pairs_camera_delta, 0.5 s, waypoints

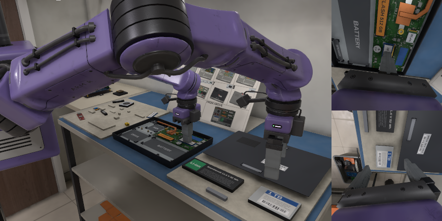R 254 118 594, 5 94 34, 52 -32 80, 94. L 77 99 919, 4 94 35, 72 -27 64, 0. Base. Camera 445, -4 -94 -35

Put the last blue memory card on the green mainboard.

R: position x=+0 y=+0 z=+0 rotation rx=+0.3 ry=-0.2 rz=-0.3 | L: position x=-7 y=-34 z=+0 rotation rx=-0.1 ry=+0.1 rz=+0.1 grip=+30 | base forward=+0 left=+0 turn_left=+0.0
